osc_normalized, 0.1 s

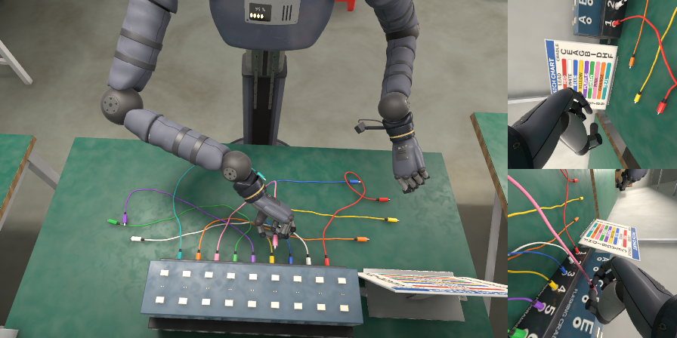R 551 26 960, 68 -2 -73, 2 100 -1, 2, tips 16 35 106, 18 58 108, 7 46 61, -10 44 55, -22 42 50. L 384 408 977, 20 67 -72, -96 28 0, 9, tips 18 -29 106, 18 -64 107, 7 -43 74, -10 -40 66, -21 -39 59. Base. Camera 791 -37 1760, -49 1 -87, -2 100 2

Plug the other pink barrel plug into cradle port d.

[0.005, 0.001, -0.010, 0.005, 0.006, 0.002, 1.00, 0.000, 0.000, 0.000, 0.002, 0.000, -0.006, 0.000, 0.000, 0.000, 0.001, -0.002, 0.007, 0.000, 0.000, 0.000, 0.000, 0.000, 0.000, 0.000, 0.000, 0.000, 0.79, 0.000, 0.000, 0.000, 0.000, 0.000, 0.000, 0.000, 0.000, 0.000, 0.000, 0.000, 0.000, 0.000, 0.000, 0.000, 0.000, 0.000, 0.000]
